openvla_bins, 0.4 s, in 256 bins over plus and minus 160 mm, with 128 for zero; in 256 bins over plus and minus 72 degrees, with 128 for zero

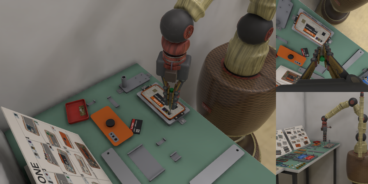R 107 28 814, 4 69 72, 96 18 -23, 10. Base. Camera 1567, -4 -69 -72

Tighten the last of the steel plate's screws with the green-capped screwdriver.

129 135 137 128 133 133 0 128 128 128
